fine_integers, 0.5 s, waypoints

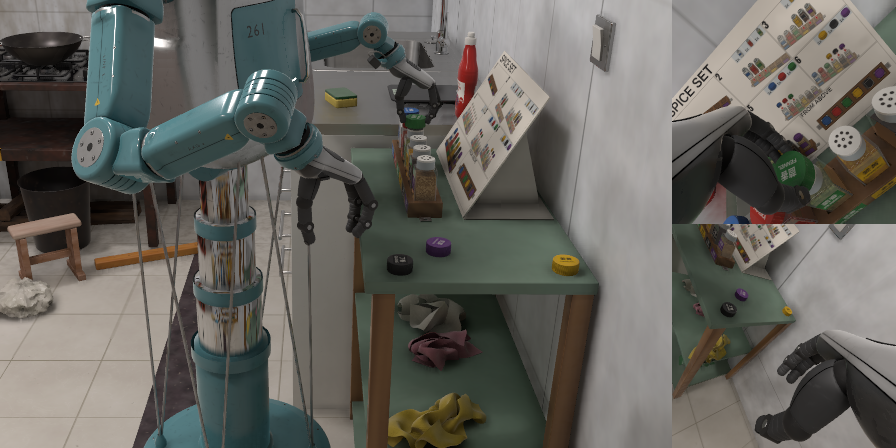R 422 -309 213, 0 0 -100, 50 86 0, 54, tips 15 12 124, 21 81 126, 4 81 125. L 215 454 146, 0 1 -100, -87 -49 -1, 40, tips 15 -18 124, 21 -72 126, 4 -72 125. Base. Camera 912 -1187 680, -44 80 -41, 87 49 1
42193,-30884,21292,-8182,-30309,28,5413,1516,1208,12432,2116,8101,12563,403,8142,12532,21458,45443,14610,-27089,15752,-14,3970,1512,-1753,12444,2075,-7225,12557,388,-7221,12541,0,0,0

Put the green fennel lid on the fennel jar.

42176,-30870,21270,-8181,-30307,29,5383,1524,1274,12449,2113,8122,12564,406,8092,12538,21597,45376,14002,-27062,15738,-316,2487,1621,-3551,12128,2026,-6098,12335,422,-6500,12334,0,3,-2
